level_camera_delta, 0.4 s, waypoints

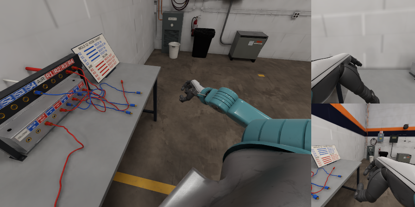R 118 384 496, -62 70 36, 26 -25 93, 17, tips 17 24 106, 17 69 108, 6 43 74. L -589 385 -141, -30 70 64, 95 25 16, 72, tips 15 12 123, 16 -106 124, 6 -44 74. Base. Head -42 42. Camera 1450, 0 67 74, 100 0 0

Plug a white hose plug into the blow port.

R499500500500500500499t500500500i500501500m500500500 L499500500500500500500t500500500i500500500m500500500 B498499488 E500500
